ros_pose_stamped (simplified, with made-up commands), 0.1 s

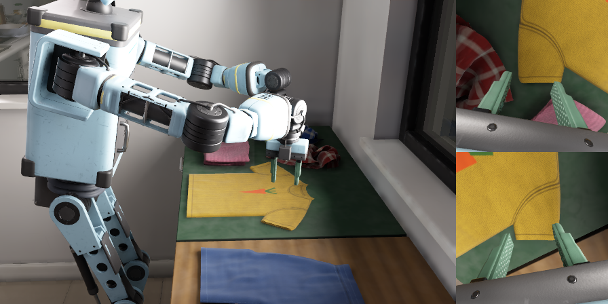R 546 -149 920, -1 0 -100, 95 -32 -1, 55. L 560 176 923, 0 0 -100, -94 -33 0, 55. Base. Camera 333 -1433 1533, 3 92 -38, 100 -4 0
right_pose: {position: {x: 0.5462, y: -0.1489, z: 0.9202}, orientation: {x: -0.811, y: -0.584, z: 0.004, w: 0.005}}
right_gripper: {position: 0.0550}
left_pose: {position: {x: 0.5604, y: 0.1757, z: 0.9233}, orientation: {x: 0.815, y: -0.579, z: 0.001, w: 0.001}}
left_gripper: {position: 0.0550}
base: {forward: 0.0000, left: 0.0000, turn_left: 0.000}

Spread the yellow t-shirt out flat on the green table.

right_pose: {position: {x: 0.5618, y: -0.1470, z: 0.9182}, orientation: {x: -0.769, y: -0.640, z: 0.000, w: 0.005}}
right_gripper: {position: 0.0500}
left_pose: {position: {x: 0.5711, y: 0.1651, z: 0.9233}, orientation: {x: 0.773, y: -0.635, z: 0.001, w: 0.001}}
left_gripper: {position: 0.0500}
